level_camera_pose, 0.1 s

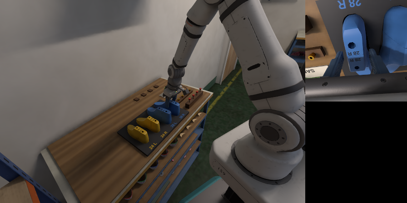R 68 507 672, -12 99 12, -71 0 -70, 51. Base. Camera 589, -5 58 81, 100 8 0
R517627418488599512429500430051 B500500500

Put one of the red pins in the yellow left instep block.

R517625418488599512429500430051
